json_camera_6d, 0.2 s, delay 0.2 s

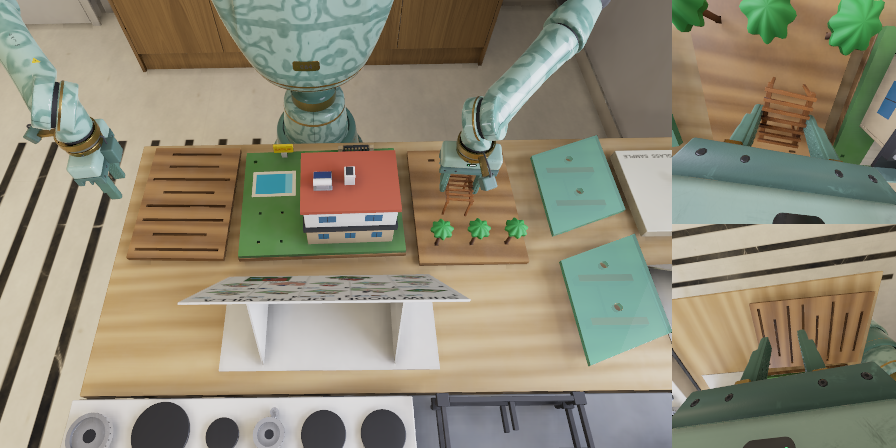R -425 -78 866, 2 50 87, -11 -86 49, 38. L 263 -81 959, 2 49 87, -100 -7 6, 57. Base. Camera 878, -2 -49 -87
{"right": {"position": [-0.425, -0.078, 0.866], "rotation": [-0.993, 0.109, -0.040, -0.114, -0.862, 0.494], "gripper": 0.038}, "left": {"position": [0.263, -0.081, 0.959], "rotation": [-0.094, 0.868, -0.488, -0.995, -0.073, 0.063], "gripper": 0.057}, "base": [0.000, 0.000, 0.000]}

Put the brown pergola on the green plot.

{"right": {"position": [-0.425, -0.078, 0.866], "rotation": [-0.993, 0.109, -0.040, -0.114, -0.862, 0.494], "gripper": 0.038}, "left": {"position": [0.251, -0.125, 0.901], "rotation": [-0.094, 0.868, -0.488, -0.995, -0.073, 0.062], "gripper": 0.047}, "base": [0.000, 0.000, 0.000]}
